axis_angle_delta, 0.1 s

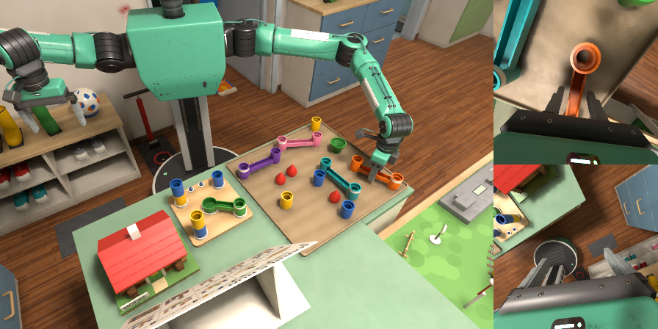R 451 -351 1071, 0 0 -100, 0 -100 0, 110. L 602 592 793, -1 0 -100, -61 79 0, 46. Base. Camera 1192 1 1561, -68 15 -71, 23 97 -1

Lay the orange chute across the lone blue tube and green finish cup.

right position: 0.0 0.0 0.0; rotation: 0.30 -0.95 -0.01 0.1
left position: -0.1 0.1 -0.4; rotation: -0.35 -0.93 0.13 0.1; gripper: 1.3
